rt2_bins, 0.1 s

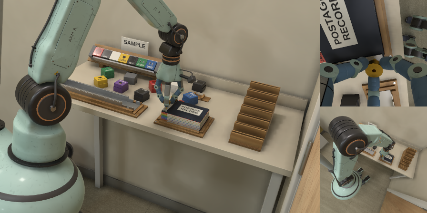R 400 -65 87, 1 -1 -100, -92 39 -1, 19, tips 0 -17 146, 16 9 147, -16 9 146. Base. Camera -449 -803 698, 64 59 -49, 70 -71 7

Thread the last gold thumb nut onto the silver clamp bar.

0 128 128 131 128 128 128 246 128 128 128 128 128 128 128 128 128 128 128 128
